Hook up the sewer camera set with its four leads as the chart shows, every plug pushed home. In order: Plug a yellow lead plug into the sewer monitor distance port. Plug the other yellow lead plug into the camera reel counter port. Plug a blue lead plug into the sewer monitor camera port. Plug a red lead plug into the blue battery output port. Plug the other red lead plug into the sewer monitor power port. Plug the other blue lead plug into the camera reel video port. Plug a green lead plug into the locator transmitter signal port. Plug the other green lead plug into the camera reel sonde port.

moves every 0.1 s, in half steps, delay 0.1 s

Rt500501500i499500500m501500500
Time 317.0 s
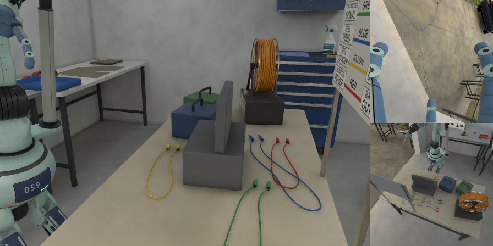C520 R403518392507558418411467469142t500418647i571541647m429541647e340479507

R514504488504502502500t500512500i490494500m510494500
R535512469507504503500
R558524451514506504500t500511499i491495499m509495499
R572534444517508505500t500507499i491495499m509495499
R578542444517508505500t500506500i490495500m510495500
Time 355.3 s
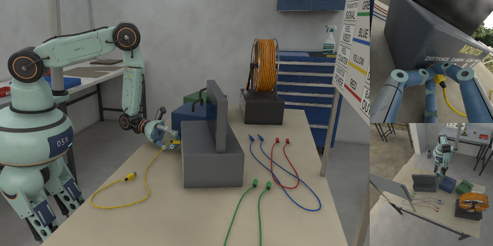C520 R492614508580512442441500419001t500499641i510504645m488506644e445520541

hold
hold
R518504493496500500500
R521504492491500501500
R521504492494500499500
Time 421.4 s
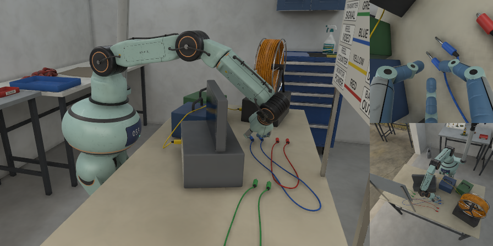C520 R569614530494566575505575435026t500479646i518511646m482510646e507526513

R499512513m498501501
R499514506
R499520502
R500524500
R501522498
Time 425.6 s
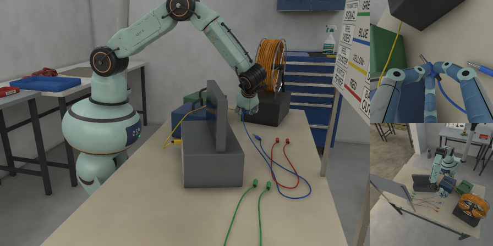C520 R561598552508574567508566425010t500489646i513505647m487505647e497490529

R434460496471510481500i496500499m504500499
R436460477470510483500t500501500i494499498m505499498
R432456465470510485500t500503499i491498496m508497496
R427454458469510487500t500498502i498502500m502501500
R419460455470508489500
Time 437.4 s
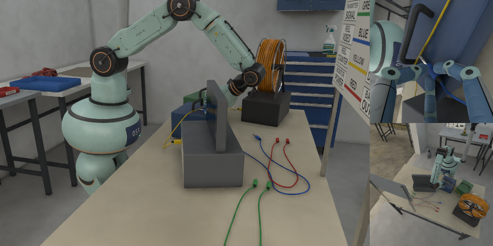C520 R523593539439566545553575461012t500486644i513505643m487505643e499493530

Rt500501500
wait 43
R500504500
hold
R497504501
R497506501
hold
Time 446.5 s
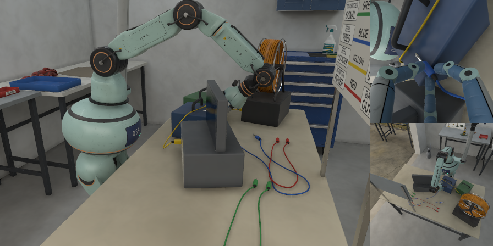C520 R530595536434567534560574472016t500480646i512507645m488505644e504501531

R497496503
R497490503
R497482501i496497498m503497499
R500472500t500504499i494496497m505496498
R500466500i493496496m507496497
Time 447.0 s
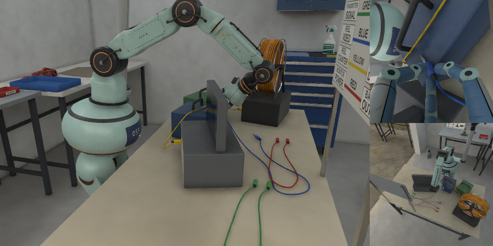C520 R529592536434567534561574471013t500484645i512507645m488506644e503498532

R500476500t500504499i492496496m508496496
Rt500505498i491496496m509496495
Rt500506498i490496496m510496495
Rt500507497i489496495m511496494
Rt500507497i488495494m512495494
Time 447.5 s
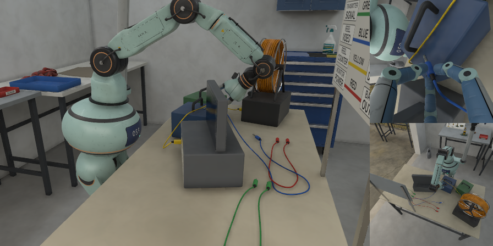C520 R529588536435567534561574471010t500485645i511506644m489504644e501496532

R498486506498508499500m513495493
R491460516493522495500
R479442524492532492500i488496493
R464438528492536492500m513496493
R451448529494538493500
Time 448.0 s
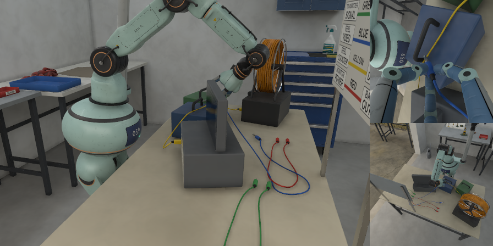C520 R526579540444572542557570457010t500485645i510507644m489504644e495486533

R437462530495538496500
R428478526495536496500i488496494
R424494515496536494500
R425506503500538496500
R429512489502538496500
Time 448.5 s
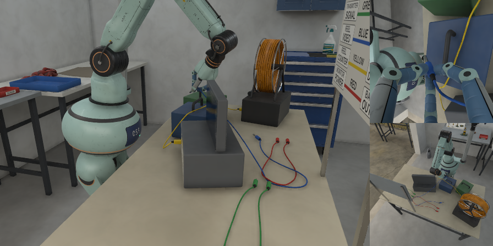C520 R509572547466576555542565436010t500486645i510507644m489504644e473466535

R437518475502536496500
R447526462502536496500m514496492
R455530448503536497500i487496493
R461532440506536496500t500506497
R465532439506536496500i487497493
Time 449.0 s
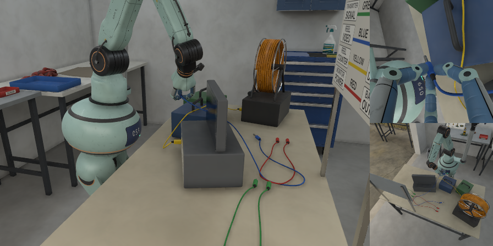C520 R494579537491575565519566427010t500486645i510507644m489505644e461461530

R463534439505536498500
R459534439504536500500
R453532441504536500500t500505498m514496493
R451528447507536499500
R448526449507536499500m514496492
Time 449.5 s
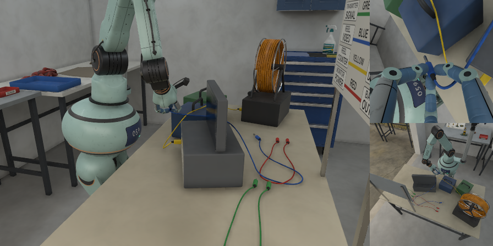C520 R483587521517571569495570429010t500486645i510507644m489505644e457465515

R449526450506536501500t500507497i492494495m509496496
R449526450506538501500t500505498i494495497m507497498
R451526453506536501500
R455524457506536501500t500506498i492496497m507497497
R461522459508536501500t500507497i491495496m508497496
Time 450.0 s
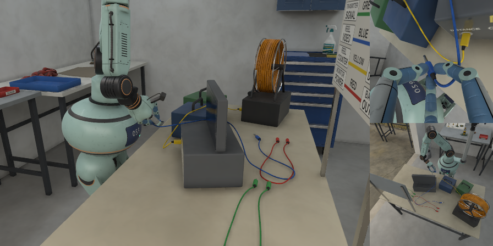C520 R471594507541565564472576441010t500486645i512506645m490505645e446471498

R468522462508536501500i490495495m508496496
R480524465509536499500t500508497
R491524470509536499500i489495494m509495495
R500524474512536498500t500508496
R506524476512536497500t500509496i488494494m510495495
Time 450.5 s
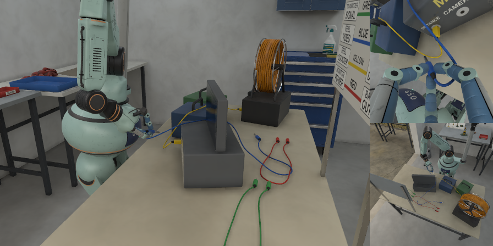C520 R466600497561560552455580461010t500486646i512506645m490505645e435478486

R512526477513536495500t500509495
R516526478514534493500t500510495i486493493m512494494
R518526479514534493500i486493492m512494493
R519526482515534491500
R520528484515534489500t500511495
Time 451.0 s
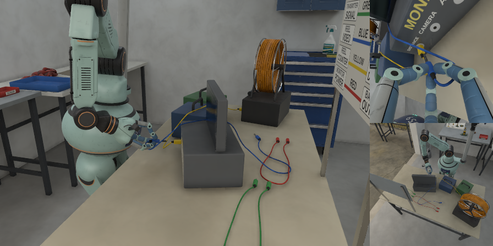C520 R470607491579549537451587488009t500487646i512506646m490505645e430489477

R522528485516534487500
R523526488516532487500
R523526488516532487500
R517522492513526490500
hold
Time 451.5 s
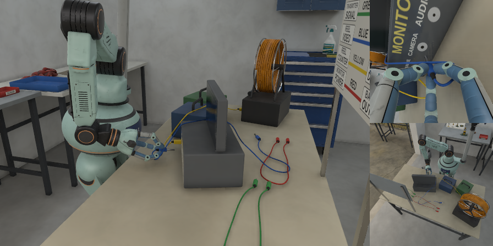C520 R477614487592535518462591515009t500487646i511506646m490505645e428504467

R501502498501504498500
hold
hold
hold
hold
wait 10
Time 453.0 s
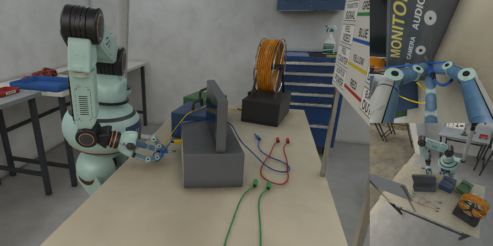C520 R477615486593534515464591518009t500487646i511506646m490505645e428507466

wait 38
R504498502510504498500
R507496503519510495500
R510496502522512494500
R512496503520510493500
R512498503513506495500
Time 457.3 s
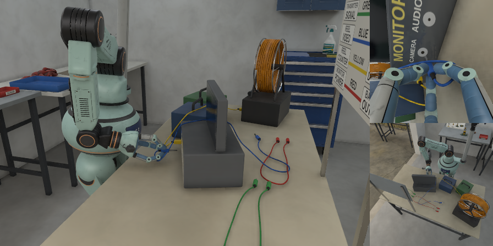C520 R479614487595530513467590530009t500487646i511506646m490505645e429510465

R510500502
hold
hold
hold
R504500500502502501500
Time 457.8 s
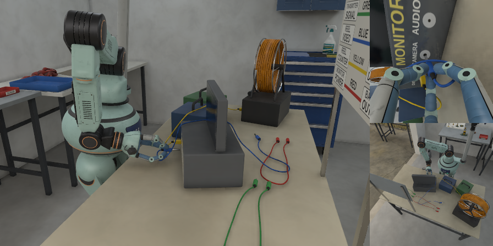C520 R481614487595527512470588536009t500487646i511506646m490505645e430511465

R509500499
R509500499
R507500499501500498500
R507500499
R506500501
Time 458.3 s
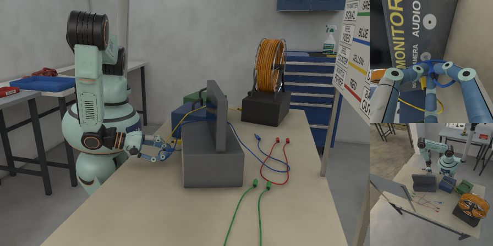C520 R482614487596527512471588537009t500487646i511506646m490505645e432511465

hold
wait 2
Rt500517490i478488485m521489486
R503500499t500524484i470483476m529484477
R506500501t500525484i470483475m529484476
R509500499
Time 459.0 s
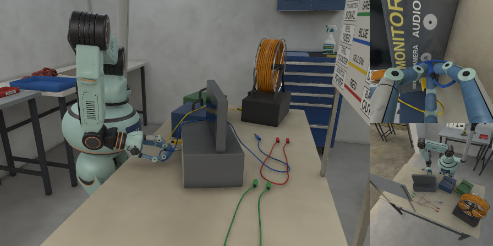C520 R483614487596527512471588537008t500488646i511506645m490505645e433512465

R509500499i470483475
R511500500
R511500500
R513500499
R515500500
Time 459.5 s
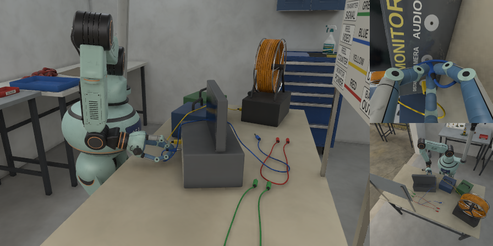C520 R485613487596526512471588537007t500488645i511506645m491505644e436512465

R518500499
hold
hold
R512500498
R513500499
R518500499
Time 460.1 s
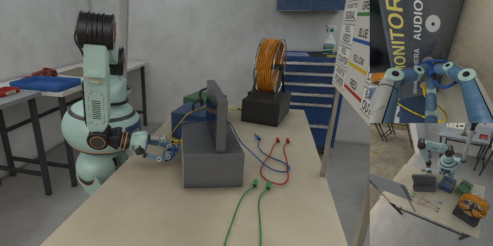C520 R487613487596527512471588537007t500489645i511507645m490505644e438511465

R520500500
R520500500
R522502499
R520502498
R518500499
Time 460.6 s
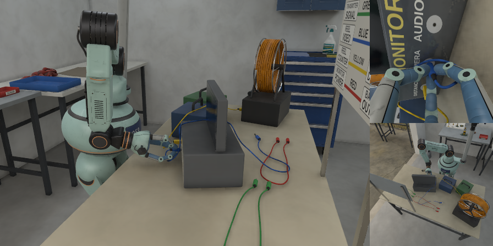C520 R489613487596527512471588537007t500489645i511507645m490506644e440511466

hold
hold
hold
R505500498
R500500500
R496500500
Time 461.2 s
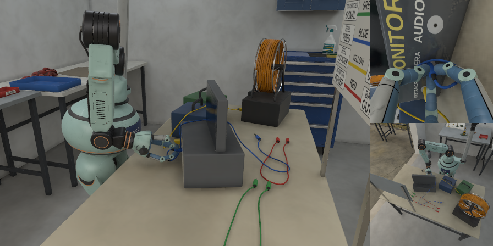C520 R490613487596527512471588537007t500489645i511507645m490505644e441511466

R492498499t500522486i470482476m528484477
R492498499t500515490i478487484m521489485
R492498499t500501498i495496496m504498497
Rt500490501i507504501m492506502
R492498499t500489502i509505501m490507502
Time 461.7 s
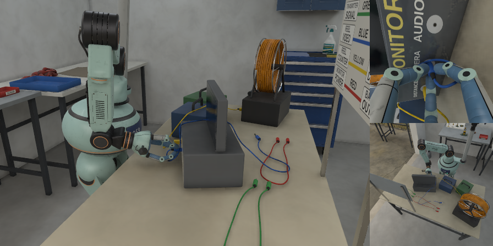C520 R489613487596527512471588537010t500487645i512507646m489505645e440511466

Rt500489502i510506501m489507502
R496500500t500495501i507504501m494504501
Rt500499500m498501500
R496500498i504502501m501499500
Ri504502501m501499500
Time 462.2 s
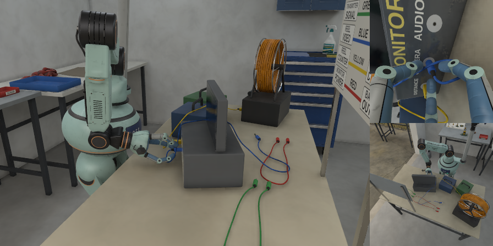C520 R488613487596526512471588537031t500476647i519511646m479512647e439511466

hold
hold
R493496497i505502501m499501500
R485490494
R479484493
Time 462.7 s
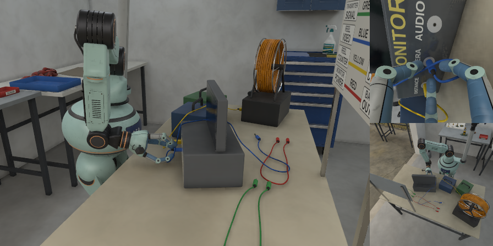C520 R487612487596527512471588537031t500476647i521512646m480512647e438511466

R477482492i502501501
R471480492i498500500
R466478492i497499500
R463474495
R467472495
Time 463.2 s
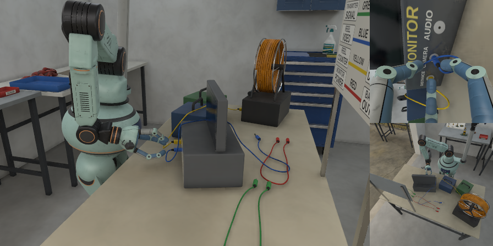C520 R479607485596527512471588537033t500476647i522513647m479512647e429505467

R480482496
hold
hold
hold
R513472499495492507500
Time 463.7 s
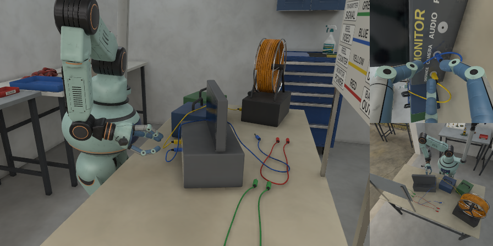C520 R475604484596526512471588537032t500476647i521512647m479512647e424501469

R529444499490484513500
R543426501486480518500
R549416503485478520500
R552408505483476519500
R554408506482476516500
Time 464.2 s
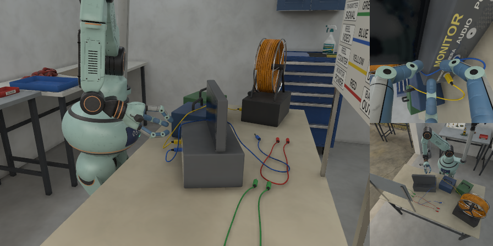C520 R485587484588542523453586521032t500477647i521512647m479512647e435479486

R555410508484478513500
R557410509485478511500
R559412510485476509500
R560414513486476507500
R564416514486478507500
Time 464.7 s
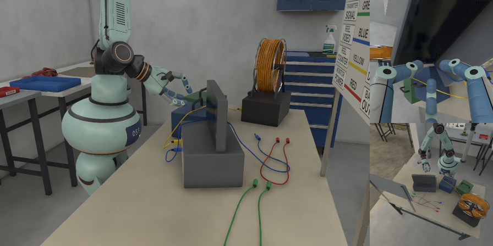C520 R500563487575556534441581496032t500477647i521512647m479512647e442459516

R570422515487478505500
R577434518488476503500
R585446519490474504500
R594470518490474502500
R602494520492474503500
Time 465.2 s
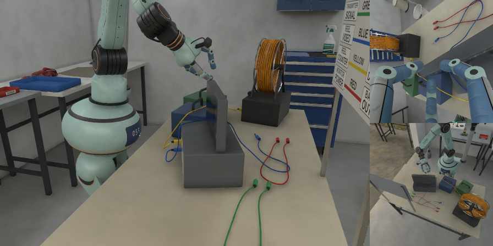C520 R521545493563565542440575472032t500477647i521512647m479512647e445455529

R600516521495474502500
R597532522496474500500
R592546520496476500500
R585558519497478501500
R578568520498478499500
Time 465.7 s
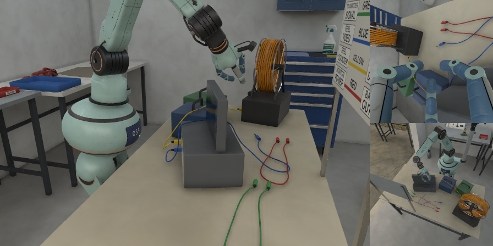C520 R547552499549570553447572454032t500477647i521512647m479512647e461464521

R573572518499480497500
R570578519499480497500
R566582519499482497500
R566584519499482497500
R563582520499482497500
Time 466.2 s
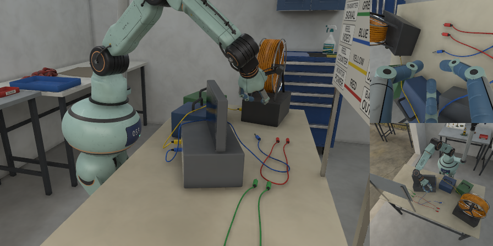C520 R566572505538570561458571444032t500477647i521512647m479512647e481482513

R560586521499484497500
R558586522499484497500
R555586524500484496500
R554588527500486496500
R550586530500488496500
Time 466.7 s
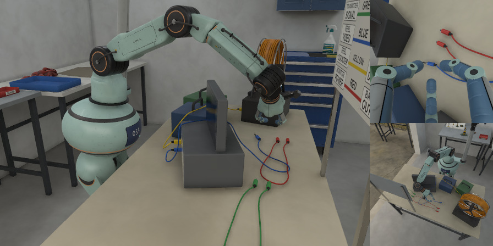C520 R583595512528570566470571437032t500477647i521512647m479512647e498506510

R544582530500490496500
R532572533502494496500
R519556532501498498500
R509532519
R502512505
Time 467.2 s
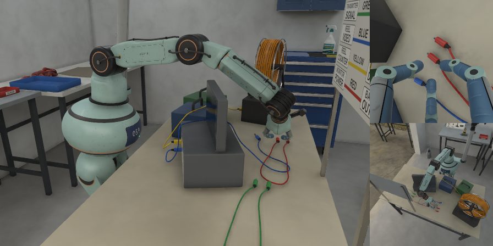C520 R592613521524570568476572435032t500477647i521512647m479512647e507529512

hold
hold
R507500518t500501499i498499499m502499499
R514502534t500501500i499499500m502499500
R514508534i499499500
